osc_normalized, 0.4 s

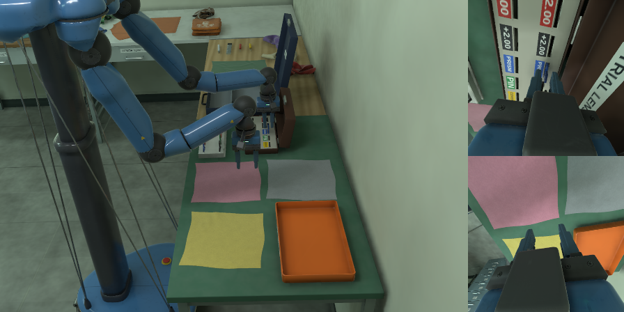R 489 -79 142, 0 0 -100, 100 1 0, 50. L 581 330 59, 0 0 -100, 100 0 0, 20. Base. Camera 505 -1400 1070, -4 83 -56, 100 1 -5

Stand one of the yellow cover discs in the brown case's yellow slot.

[0.000, 0.000, 0.000, 0.000, 0.000, 0.000, -0.06, -0.079, 0.013, 0.214, 0.000, 0.000, 0.000, 0.57, 0.000, 0.000, 0.000]
